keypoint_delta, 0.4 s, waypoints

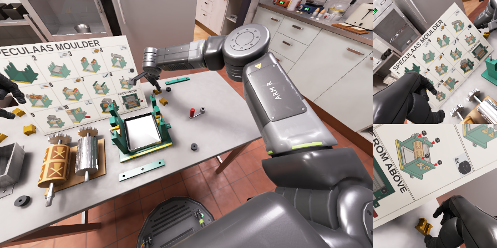R -136 419 556, 25 94 21, -66 0 75, 25, tips 15 19 124, 15 75 125, 7 44 74, -10 40 66, -21 39 59. L -419 252 222, 0 100 0, 22 0 -97, 22, tips 15 -21 124, 15 -73 125, 7 -43 74, -10 -40 66, -22 -39 59. Base. Camera 1265, 5 80 60, 100 -6 0

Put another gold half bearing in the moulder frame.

R503529503495500505505500493t500504500i500496500m500500500r499500500l500500500 L500500500501500496499500505t500500500i500500500m500500500r500500500l500500500 B500500500
